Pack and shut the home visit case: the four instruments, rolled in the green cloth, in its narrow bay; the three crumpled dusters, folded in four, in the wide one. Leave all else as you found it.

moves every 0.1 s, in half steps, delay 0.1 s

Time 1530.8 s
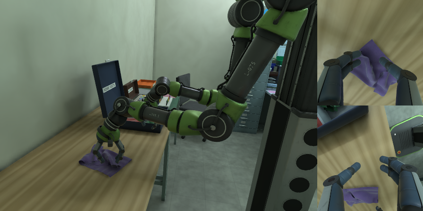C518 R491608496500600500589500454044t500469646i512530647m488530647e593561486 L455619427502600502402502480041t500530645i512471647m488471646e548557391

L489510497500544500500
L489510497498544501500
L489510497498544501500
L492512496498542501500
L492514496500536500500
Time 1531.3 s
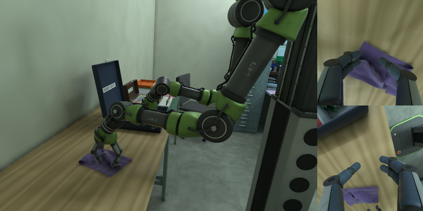C518 R491608496500600500589500454044t500469646i512530647m488530647e593561486 L453621427502600500401502511041t500530645i512471647m488471646e548557390

L495518497500528500500
L497522499500520500500
L499526498
L499524498
L500520500
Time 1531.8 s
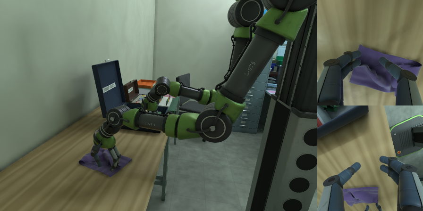C518 R491608496500600500589500454044t500469646i512530647m488530647e593561486 L451625427503600499404503527041t500530645i512471647m488471646e546556389

L500512500
L502508499
L502502499
hold
hold
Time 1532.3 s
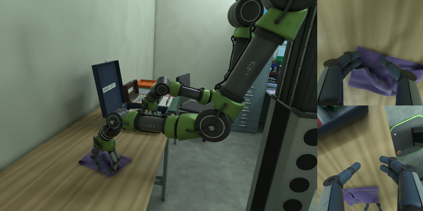C518 R492608496500600500589500454044t500469646i512530647m488530647e593561486 L451628427502600499404503527041t500530645i512471647m488471646e546556390

hold
L502502499
L502506499
L502508499
L502508499
L502508499
L502508499
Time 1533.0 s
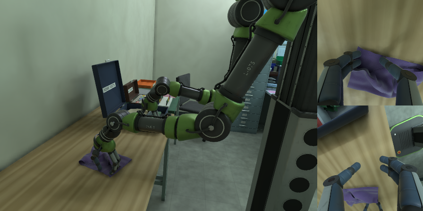C518 R491608496500600500589500454044t500469646i512530647m488530647e593561486 L451629427503600499404503527041t500530645i512471647m488471646e545556390

L502508499
L502510499
L504512499
hold
L504508499t500501501
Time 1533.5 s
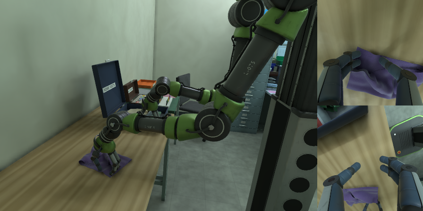C518 R492608496500600500589500454044t500469646i512530647m488530647e593561486 L451630427502600499404502527041t500529645i512471646m488471646e545556390

Li500501500m500501500
hold
hold
hold
Lt500496500i500505500m500505500
hold
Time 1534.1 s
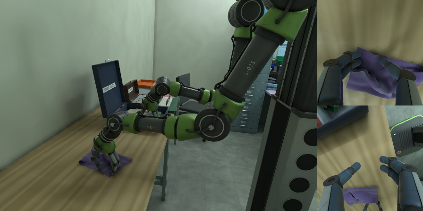C518 R492608496500600500589500454044t500469646i512530647m488530647e593561486 L451630427502600499404502527040t500528645i512471646m488471646e545556390

L506506498
Lt500496500i500504500m500504500
L508508498t500496500i500504500m500504500
Lt500496500i500504500m500504500
Lt500496500i500504500m500504500
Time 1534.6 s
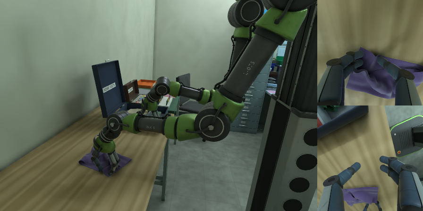C518 R492608496500600500589500454044t500469646i512530647m488530647e593561486 L451630427502600499404502527030t500525645i512477646m488477646e545556390

Lt500496500i500504500m500504500
Lt500496500i500504500m500504500
Lt500496500i500504500m500504500
Lt500496500i500504500m500504500
Lt500496500i500504500m500504500
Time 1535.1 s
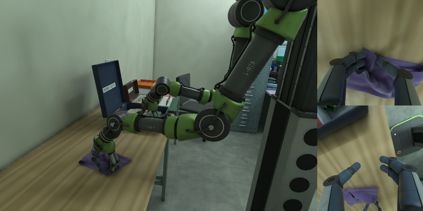C518 R492608496500600500589500454044t500469646i512530647m488530647e593561486 L451630427501600499404501527022t500522645i512483646m488482646e545556390

Lt500501500i500504500m500504500
Li500504500m500504500
Li500504500m500504500
L505508496i500504501m500504501
Lm500504501
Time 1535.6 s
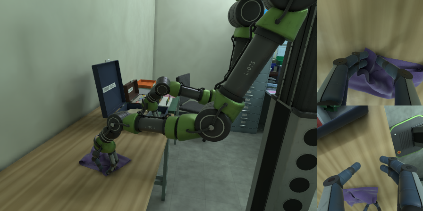C518 R492608496500600500589500454044t500469646i512530647m488530647e593561486 L451630427502600499404502527017t500522645i512488646m488487646e545556390

Li500504501m500504501
Li500505500m500505500
Li500505500m500505500
Li500505500m500505500
Li500504500m500504500
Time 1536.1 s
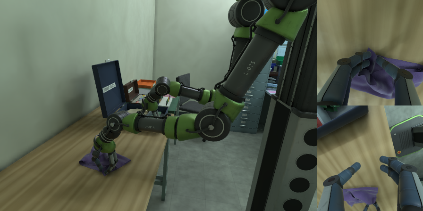C518 R492608496500600500589500454044t500469646i512530647m488530647e593561486 L451630427502600499404502527011t500522645i512494646m488493646e545556390

L503506497i500504500m500504500
Li500504500m500504500
Li500499500m500499500
L503508497t500488496i500507496m500507496
Lt500477490i500515491m500515491
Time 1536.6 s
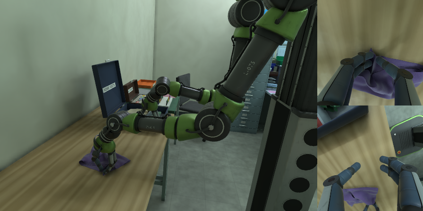C518 R492608496500600500589500454044t500469646i512530647m488530647e593561486 L451630427502600499404502527006t500522645i512499646m488498646e545556390

Lt500470485i500521488m500521488
Lt500474487
L506506498
hold
L506508498
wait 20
L504500499
L506500498
L506496498
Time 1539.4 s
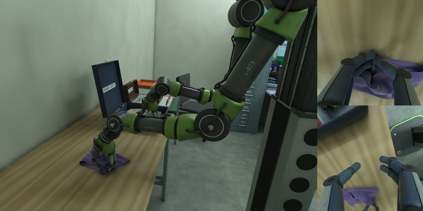C518 R492608496500600500589500454044t500469646i512530647m488530647e593561486 L451630427502600499404502527000t500517643i512502644m488501644e545556390

L506488498
L506480498500498500500
L506472498
L504470499500498500500
L504470499499498498500
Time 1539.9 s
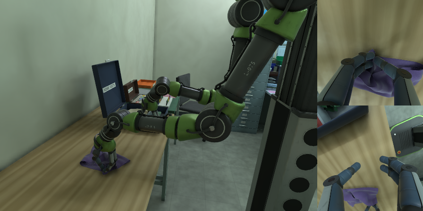C518 R491608496500600500589500454044t500469646i512530647m488530647e593561486 L452628427502600499404502527000t500517643i512502644m488501644e546556389

L503470501
L504470501501498497500
L504472501502498499500
L504474499
L504480499500498500500
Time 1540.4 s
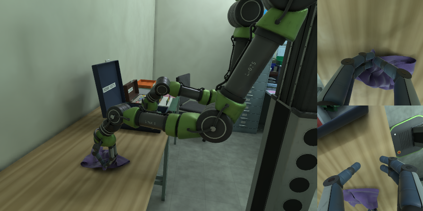C518 R491608496500600500589500454044t500469646i512530647m488530647e593561486 L452622427503600499403503526000t500517643i512502644m488501644e547556389

L502486499
L502492499
hold
hold
hold
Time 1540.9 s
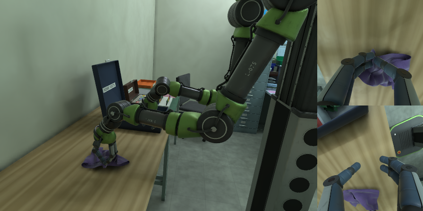C518 R491608496500600500589500454044t500469646i512530647m488530647e593561486 L452620427504600499403504525000t500517643i512501644m488501644e547556389

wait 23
R501498497498500501500 L502494499501498502500
R503496495496502501500 L502488499501496502500
R504490492493504504500 L503476501501494502500
R505486490489506506500 L501466504501492504500
R504484486486508509500 L499454504501490504500
R503482484484508509500 L499448504502488506500
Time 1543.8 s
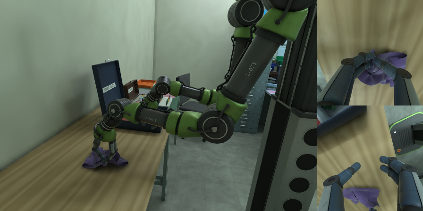C518 R492607495499600497588500453044t500469646i512530647m488530647e594561486 L452617427502600500402502522000t500517643i512501644m488501644e548557389

R505480482482510510500 L499442504502486506500
R505480482482510510500 L500440506502486506500
R505480482481510512500 L500440506502484506500
R505480482483510512500 L498440507502484506500
R507480481483510512500 L498440507502484506500
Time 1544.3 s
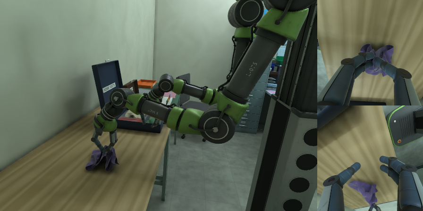C518 R492603491490598484585500447044t500469646i512530647m488530647e598561486 L452605428498600501401498512000t500517643i512501644m488501644e549557390

R507480481483510512500 L497440505500486506500
R505480482483508512500 L499440504500486506500
R502482480481508512500 L499440504502484506500
R502484480483508512500 L501440504504482505500
R500486479483508514500 L501440504506480506500
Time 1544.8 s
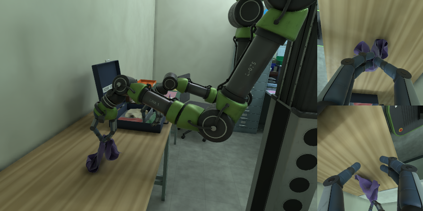C518 R492600487481594473581500441044t500469646i512530647m488530647e603561486 L451593429494600502400494501000t500517643i512501644m488501644e548556391

R497488478485508513500 L503438501508478506500
R495490477485508513500 L503436501513474507500
R492492475483508512500 L504434499514472506500
R490492476483506514500 L504434499515472508500
R491494478485506513500 L504434499513472508500
